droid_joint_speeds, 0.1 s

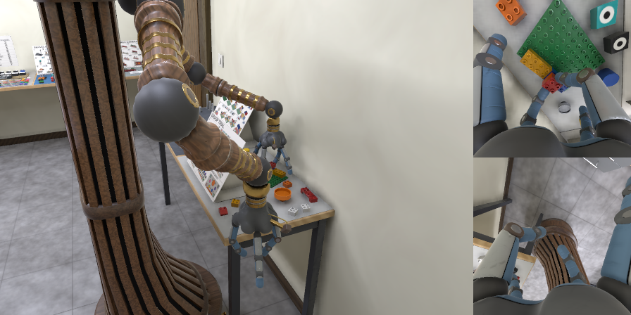R joints 105 76 -147 120 41 -54 -122, 256 -480 119, 0 0 -100, -95 33 0, 41, tips 0 -31 179, 146 0 157, 0 30 179, -145 0 159. L joints 38 41 -95 75 42 -75 67, 635 124 53, 1 1 -100, -93 -36 -1, 24, tips 0 22 178, 116 0 177, -2 -22 177, -115 0 177. Torso joints 613. Base. Camera -112 -1227 864, 34 82 -45, 92 -38 0

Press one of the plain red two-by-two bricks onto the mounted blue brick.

[0.00, 0.00, 0.00, 0.00, 0.00, 0.00, 0.00, 0.79, 0.000, 0.000, 0.000, 0.000, 0.000, 0.000, 0.000, 0.000, 0.000, 0.000, 0.000, 0.000, 0.00, 0.00, 0.00, 0.00, 0.00, 0.00, 0.00, 0.95, 0.000, 0.000, 0.000, 0.000, 0.000, 0.000, 0.000, 0.000, 0.000, 0.000, 0.000, 0.000, 0.000, 0.000, 0.000, 0.00]
